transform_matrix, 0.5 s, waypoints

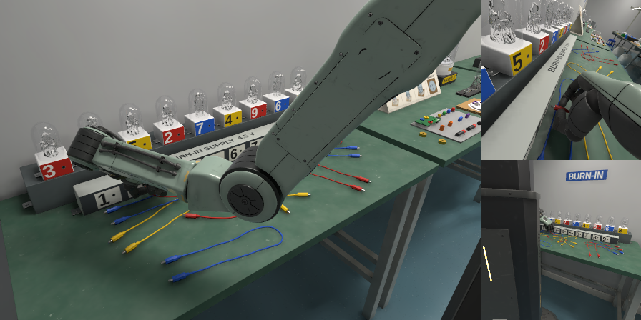R 640 -149 24, 28 -18 -94, -56 -83 0, 0, tips 22 43 129, 25 67 131, 8 54 75, -14 52 67. Base. Camera 136 427 554, 34 -79 -51, -92 -39 0
matrix: 0.781 -0.560 0.277 0.640 -0.528 -0.829 -0.185 -0.149 0.333 -0.002 -0.943 0.024; gripper: 0.000; thumb: 0.022 0.043 0.129; index: 0.025 0.067 0.131; middle: 0.008 0.054 0.075; ring: -0.014 0.052 0.067
base: 0.000 0.000 0.000

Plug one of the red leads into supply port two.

matrix: 0.754 -0.598 0.271 0.651 -0.564 -0.802 -0.198 -0.155 0.336 -0.004 -0.942 0.025; thumb: 0.023 0.052 0.124; index: 0.027 0.056 0.125
